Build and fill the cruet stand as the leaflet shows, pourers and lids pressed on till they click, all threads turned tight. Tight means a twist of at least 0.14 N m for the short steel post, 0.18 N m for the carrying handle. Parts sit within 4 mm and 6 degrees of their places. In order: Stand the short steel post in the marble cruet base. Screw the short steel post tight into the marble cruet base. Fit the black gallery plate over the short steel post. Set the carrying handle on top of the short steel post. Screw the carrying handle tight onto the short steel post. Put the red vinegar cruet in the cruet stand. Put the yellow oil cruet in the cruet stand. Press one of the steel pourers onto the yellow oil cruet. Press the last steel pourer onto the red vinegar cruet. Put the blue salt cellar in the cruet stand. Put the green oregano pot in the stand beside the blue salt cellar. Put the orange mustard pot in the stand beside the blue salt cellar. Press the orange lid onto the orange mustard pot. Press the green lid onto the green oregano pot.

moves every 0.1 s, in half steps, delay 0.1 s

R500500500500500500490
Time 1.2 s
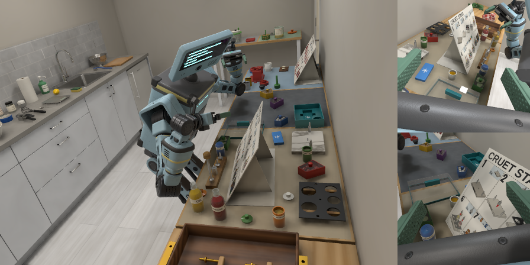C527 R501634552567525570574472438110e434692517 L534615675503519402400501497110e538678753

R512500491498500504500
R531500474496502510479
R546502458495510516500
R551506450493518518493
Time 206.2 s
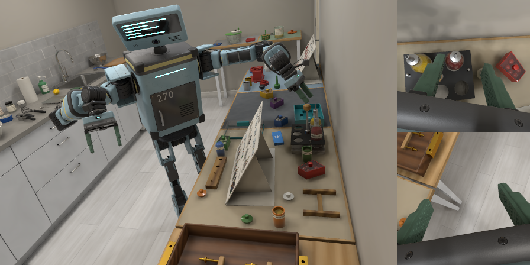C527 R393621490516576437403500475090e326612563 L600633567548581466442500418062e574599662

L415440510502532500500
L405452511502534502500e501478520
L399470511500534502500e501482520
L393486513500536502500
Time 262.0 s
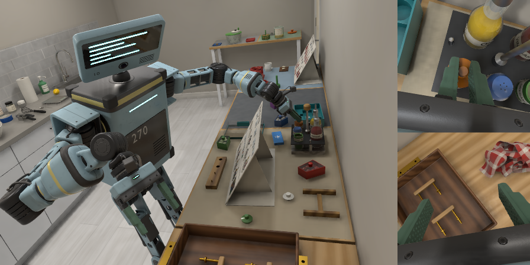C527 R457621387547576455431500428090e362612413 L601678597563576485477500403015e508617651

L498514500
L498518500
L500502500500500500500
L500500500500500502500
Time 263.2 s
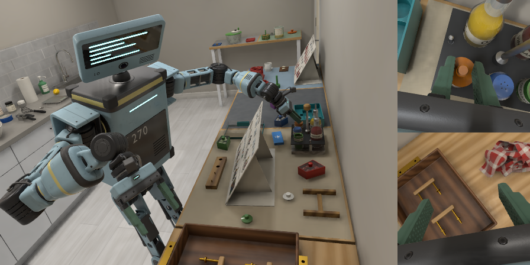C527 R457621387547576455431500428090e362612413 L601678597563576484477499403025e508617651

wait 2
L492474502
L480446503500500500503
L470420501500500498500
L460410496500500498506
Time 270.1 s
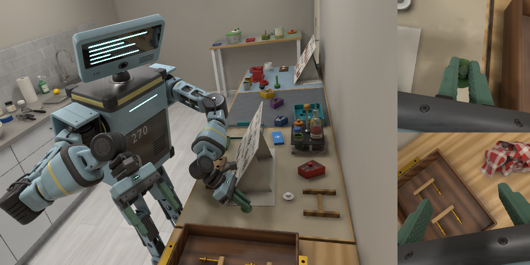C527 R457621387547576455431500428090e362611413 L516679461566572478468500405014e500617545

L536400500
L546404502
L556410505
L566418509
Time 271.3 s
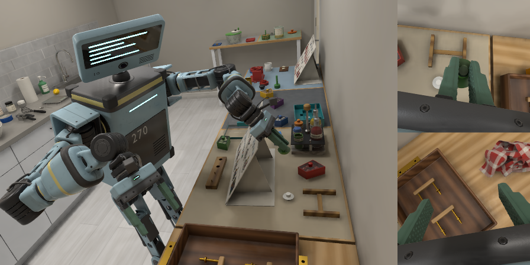C527 R457621387547576455431500428090e362612413 L558634477563572471458500409014e517596571

L568490573500518500500
L564494579500518502500
L558498585500518502500
L554502589500520500500
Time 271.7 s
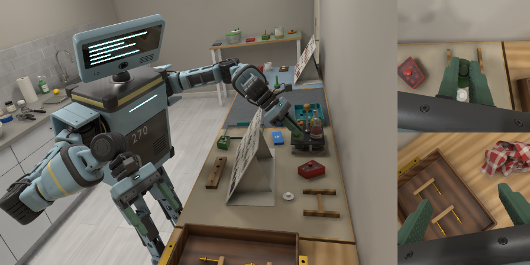C527 R457621387547576455431500428090e362612413 L573632493558572463446500416014e523597590

L548506590500520500500
L543510592500520502500e501510592
L537514594500520502500e496510590
L533516596500520500500e492514588
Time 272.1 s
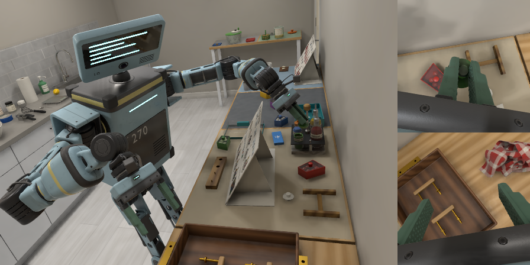C527 R457621387547576455431500428090e362612413 L583634513552572455434500425014e523600610

L527520595498518500500
L525528597500518500500
L521530597500518500500
L517538595500518502500
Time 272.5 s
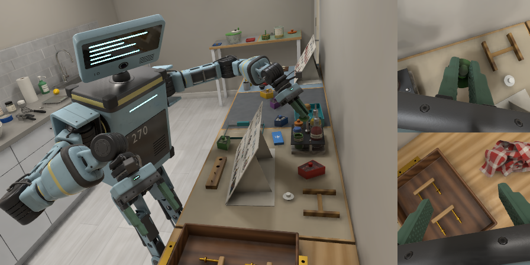C527 R457621387547576455431500428090e362612413 L589639534546572448425500434014e520605628

L513544593500518502500
L510552589500516500500
L506564580500514500500
L502574572500512500500
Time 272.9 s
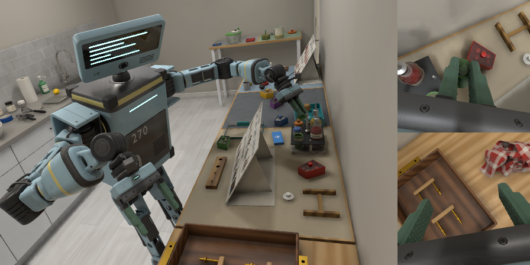C527 R457621387547576455431500428090e362612413 L592649553539572443417500444014e515610640

L501582558500508500500
L500586542
L499578524e494520506
L499562512e498514498
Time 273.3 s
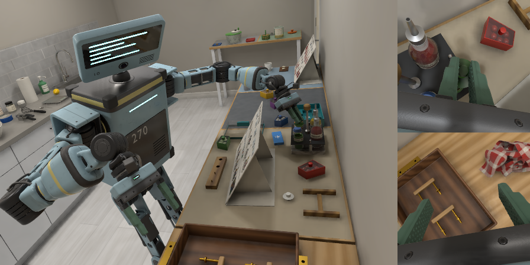C527 R457621387547576455431500428090e362612413 L592667565536572441415500448014e512616644

L500534504e500508496
L498514500500500500500
hold
hold
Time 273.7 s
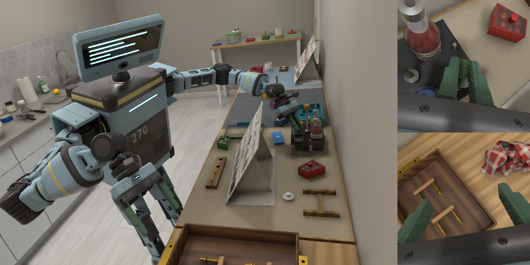C527 R457621387547576455431500428090e362611413 L592673566536572441415500448014e512617643

hold
L500502500
L500504502
L500506502
L500508502
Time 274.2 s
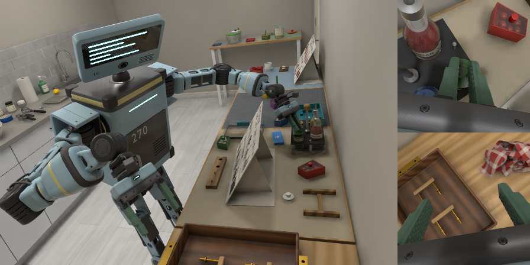C527 R457621387547576455431500428090e362611413 L592674566536572441415500448014e512617643

L498510500
L498510500
L500508500
L500510500
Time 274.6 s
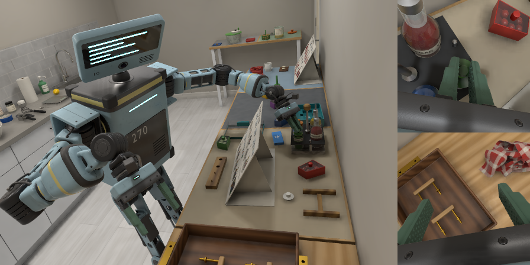C527 R457621387547576455431500428090e362611413 L592676566536572441415500448014e512618643

L500510500
L500510500
L500510500
L500510500
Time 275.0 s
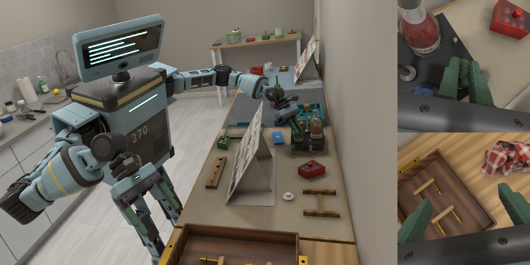C527 R457621387547576455431500428090e362611413 L592677566536572441415500448014e512619643

L500514500
L500516500
L502502500500500500500
L500500500
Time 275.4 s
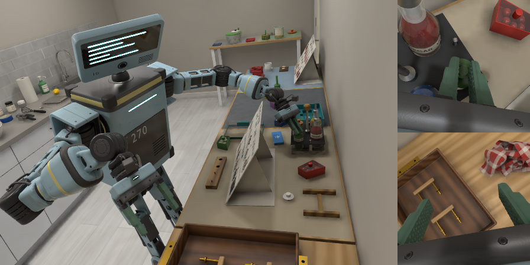C527 R457621387547576455431500428090e362611413 L592678566537571441415500447014e512619643

hold
hold
hold
hold
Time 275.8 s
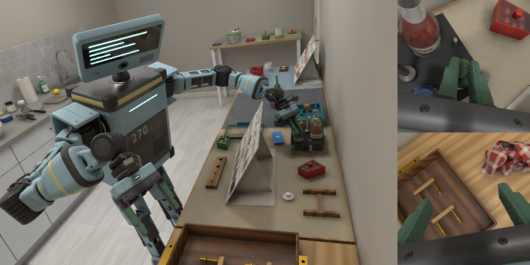C527 R457621387547576455431500428090e362611413 L592678566537572441415500447014e512619643

L500500500500500500510
hold
hold
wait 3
L493476512
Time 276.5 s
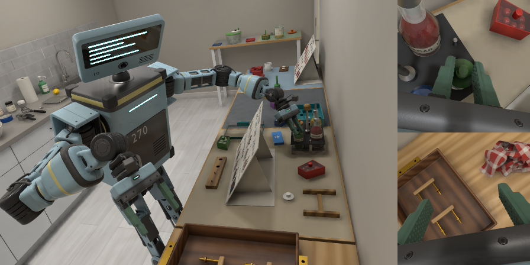C527 R457621387547576455431500428090e362611413 L592678566537572441415500447024e512619643

L489452527500502500518
L485440553
L484446577500500502540
L495446592500500500534
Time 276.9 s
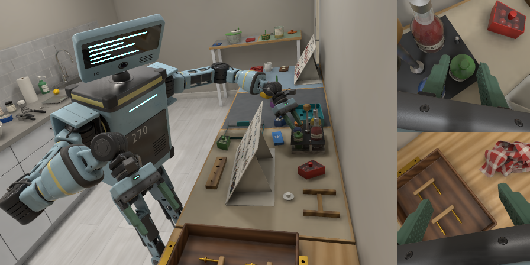C527 R457621387547576455431500428090e362611413 L589668574537572440415500448049e507614652

L507450594500500500540
L520452591500500500537
L526456583500500502525
L525462565
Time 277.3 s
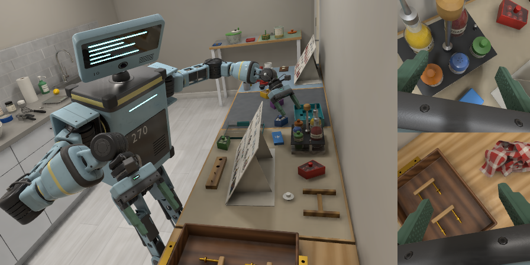C527 R457621387547576455431500428090e362611413 L591657594537572441415500448107e502611659

L520472545
L511484523
hold
L500500500
